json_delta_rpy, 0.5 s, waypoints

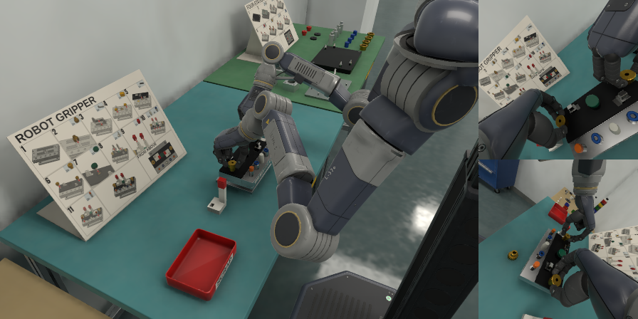R 473 -83 102, 0 -1 -100, 8 100 -1, 16, tips 15 32 124, 23 64 125, 6 63 124, -10 42 56, -22 41 52. L 472 80 102, -1 0 -100, -100 2 1, 16, tips 16 -31 124, 24 -63 125, 6 -62 125, -10 -41 57, -22 -41 52. Base. Camera 125 748 701, 35 -71 -62, -90 -44 1

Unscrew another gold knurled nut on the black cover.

{"right": {"position": {"x": 0.1, "y": -0.8, "z": 0.2}, "rotation": {"roll": 0.1, "pitch": 0.2, "yaw": 31.8}, "grip": 0.03, "thumb": {"thumb_x": -0.8, "thumb_y": -1.1, "thumb_z": -0.1}, "index": {"index_x": 0.1, "index_y": 0.9, "index_z": 0.0}, "middle": {"middle_x": 0.0, "middle_y": 1.2, "middle_z": 0.1}, "ring": {"ring_x": -0.1, "ring_y": 0.0, "ring_z": -0.3}, "little": {"little_x": 0.2, "little_y": 0.6, "little_z": -0.6}}, "left": {"position": {"x": 0.0, "y": -2.3, "z": 1.2}, "rotation": {"roll": 0.4, "pitch": -0.6, "yaw": 32.2}, "grip": 0.04, "thumb": {"thumb_x": -0.5, "thumb_y": 1.1, "thumb_z": 0.2}, "index": {"index_x": -0.2, "index_y": -0.8, "index_z": -0.1}, "middle": {"middle_x": 0.0, "middle_y": -1.1, "middle_z": 0.0}, "ring": {"ring_x": 0.1, "ring_y": 0.2, "ring_z": -0.6}, "little": {"little_x": 0.5, "little_y": 0.2, "little_z": 0.2}}, "base": {"forward": -0.2, "left": -0.1, "turn_left": 0.0}}
